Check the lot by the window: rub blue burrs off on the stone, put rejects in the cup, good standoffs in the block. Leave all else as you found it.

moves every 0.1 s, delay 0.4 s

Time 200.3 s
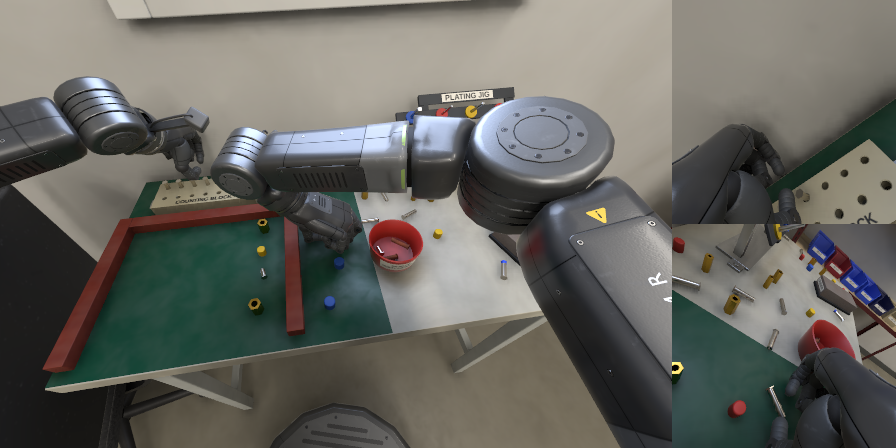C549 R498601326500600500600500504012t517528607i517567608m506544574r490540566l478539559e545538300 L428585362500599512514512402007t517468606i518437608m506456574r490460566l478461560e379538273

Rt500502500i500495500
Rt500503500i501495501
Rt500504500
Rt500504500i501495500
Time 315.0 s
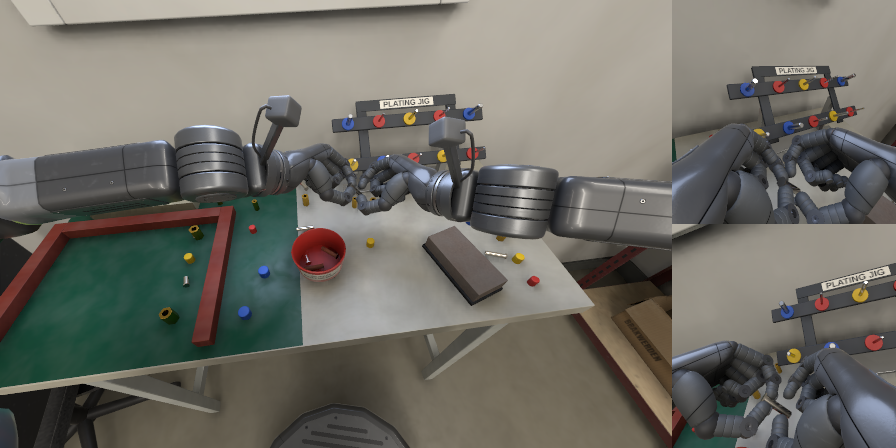C549 R510576333421561508510500599009t518530607i518563608m507543573r490540565l478539558e619541276 L509574333574567492490500401000t518465606i519447608m506456563r490458557l478458551e394548294

R507501498 L494494500
R508497498e505494493 L491494501500499501500
R509490498 L482495503501497503500
R512483497500499498500t500498499i500503499 L471496506501494506500
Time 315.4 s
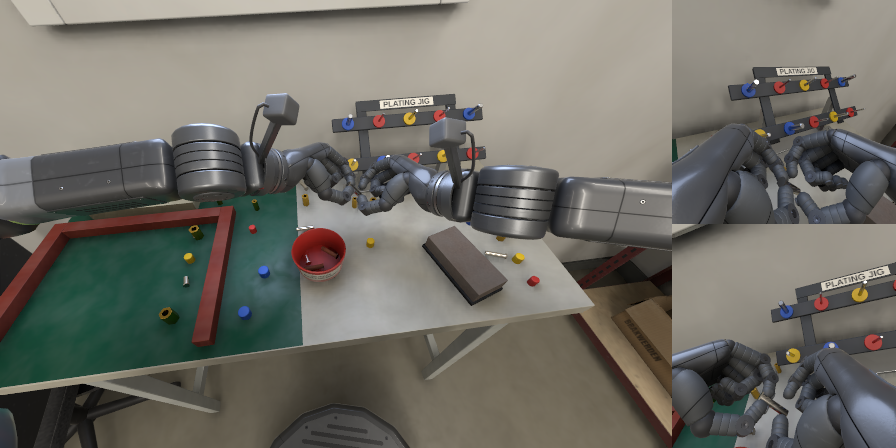C549 R510576333421561508510500599009t518530607i518563608m507543574r490540566l478539560e619541276 L508573333574567492490500401000t518465606i519447608m506455562r490458556l478458551e393548294

R518483495499495493500t499494499i499507499 L456500508501490510500
R526487494499491488500i499506500 L447503510501488514500e479491476
R534498492500487482500e507466474 L444505511501487515500
R541510491501484478500 L447506511500487515500
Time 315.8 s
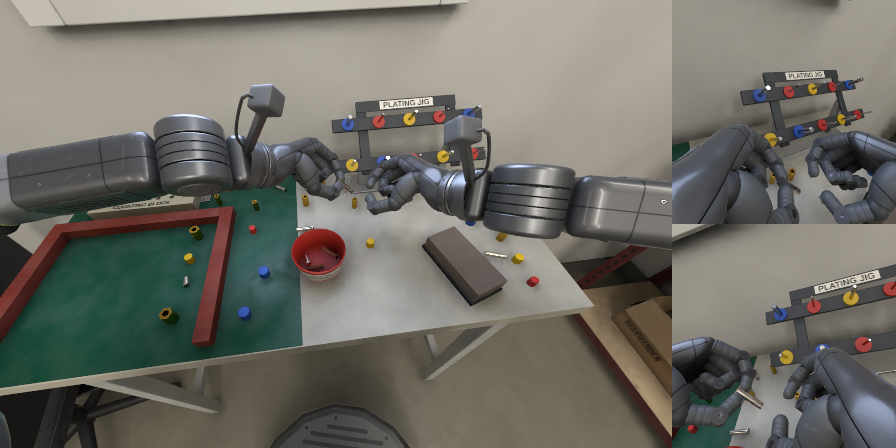C549 R514574332421561508510500599009t518530607i518564608m507543574r490540566l478539560e621539273 L502572334572569495493500400000t518465606i519447608m506455562r490458556l478458551e390547291

R547519489502481475500 L446507511500486515500
R553525487504478471500 L442509512499485516500
R558528486507476468500 L438509513498485517500
R559530485510476468500e514510476 L436508514497484518500
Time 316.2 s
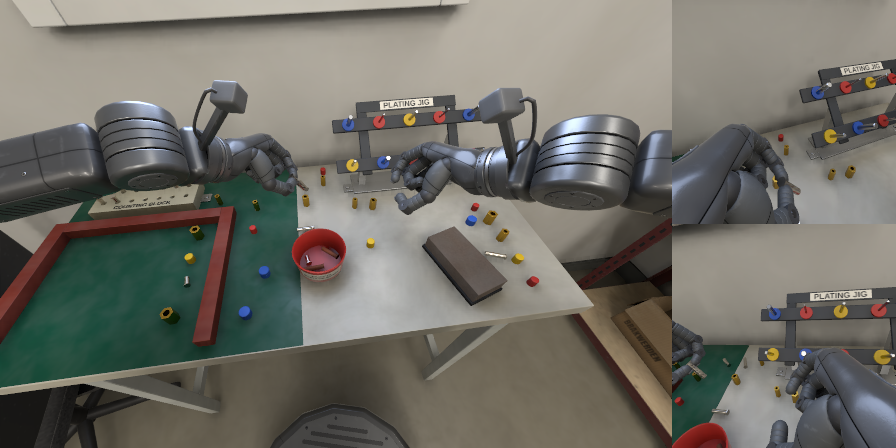C549 R526573330434575498496499600018t517524606i517570608m507544575r490540566l478539560e624528265 L481574339559581507509501400000t518465606i519447608m506455562r490458556l478458551e383544282

R556530485512477470500e514511474 L436508514496484518500e493499489
R552527486513478473500e514515473 L436508513496485518500e495497491
R543521489512481478500e513519475 L437508513495485517500
R531516492509487484500 L439510513494485516500
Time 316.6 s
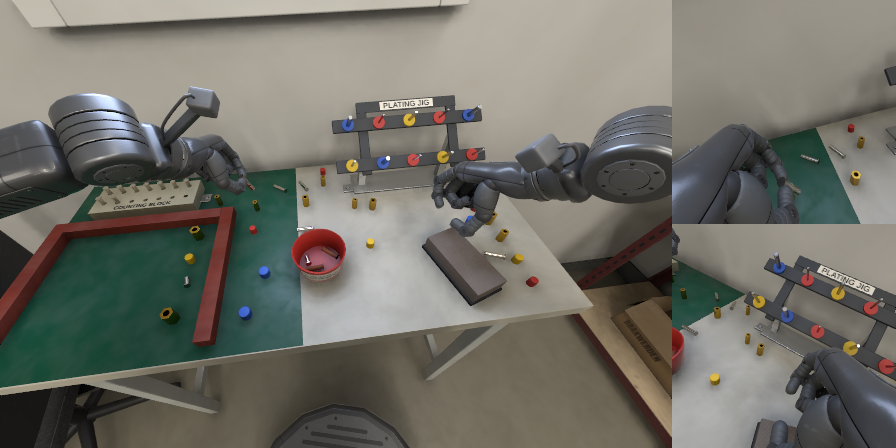C549 R549584325471595490466499594018t517524606i517570608m507544575r490540566l478539560e630529256 L456578345537592514529503404000t518465606i519447608m506455562r490458556l478458551e377545274

R517509495506492491500 L447512512494487514500
R507503498 L457514510495489512500
R501500499501499499500 L471514506497493508500
L485512503498496504500
